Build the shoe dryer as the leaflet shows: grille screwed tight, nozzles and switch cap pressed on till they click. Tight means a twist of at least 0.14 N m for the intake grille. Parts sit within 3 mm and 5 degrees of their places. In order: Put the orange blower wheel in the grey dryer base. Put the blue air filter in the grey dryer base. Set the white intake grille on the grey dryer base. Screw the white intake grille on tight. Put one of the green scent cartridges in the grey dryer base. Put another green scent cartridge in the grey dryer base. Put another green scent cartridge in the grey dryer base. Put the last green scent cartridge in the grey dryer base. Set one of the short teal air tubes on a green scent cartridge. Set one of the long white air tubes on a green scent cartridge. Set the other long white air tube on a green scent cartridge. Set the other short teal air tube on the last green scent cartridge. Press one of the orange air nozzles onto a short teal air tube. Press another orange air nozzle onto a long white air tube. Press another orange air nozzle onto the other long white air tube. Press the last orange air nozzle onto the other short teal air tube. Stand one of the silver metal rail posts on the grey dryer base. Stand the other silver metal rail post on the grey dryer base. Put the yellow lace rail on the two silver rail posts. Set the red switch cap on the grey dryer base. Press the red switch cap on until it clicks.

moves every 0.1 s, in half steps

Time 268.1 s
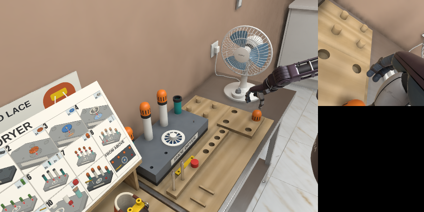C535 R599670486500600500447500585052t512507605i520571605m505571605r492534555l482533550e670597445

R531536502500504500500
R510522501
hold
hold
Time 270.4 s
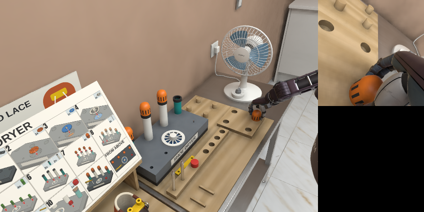C535 R603687487500600500449500586041t513513605i520567605m505567605r492534555l482533550e668606446

Rt502527493i499486498m499487497r500500497l500500498
Rt502529491i499485497m499486496
Rt502529490i499484496m500485495l501500498
Rr500500498l501500498
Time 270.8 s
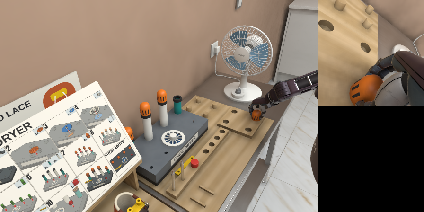C535 R603687487500600500449500586035t513517604i520564605m505565605r492534552l482533548e668606446

Rm500485496r500500498
Rr500500498l500500498
hold
R498496500t504529491r499500498l500500498
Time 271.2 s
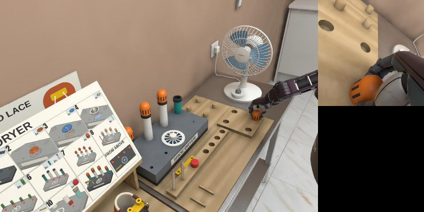C535 R603687487500600500449500586035t512517604i521564605m505565605r492534550l482534545e668606446

R498478500
R494460499
R471448498500498500500t503529490r500501498l500501499
R444444502500496500500
